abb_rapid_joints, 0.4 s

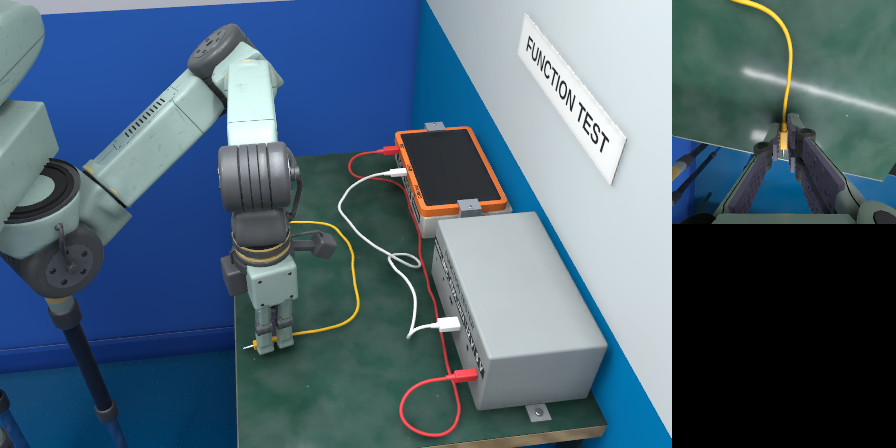R joints -52 115 64 121 56 97 -105, 558 -106 19, 0 0 -100, 46 -89 0, 9. Torso joints 619. Base. Camera 698 -650 685, -8 75 -66, 99 10 0
MoveAbsJ [-52.1,114.9,64.4,121.2,55.7,96.8,-104.5], vmax, fine, tool0;
g_MoveTo 8.6;
Set_torso [618.5];
Set_base [0.0,0.0,0.0];

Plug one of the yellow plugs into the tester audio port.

MoveAbsJ [-51.3,113.8,62.2,117.7,55.3,101.0,-94.9], vmax, fine, tool0;
g_MoveTo 0.0;
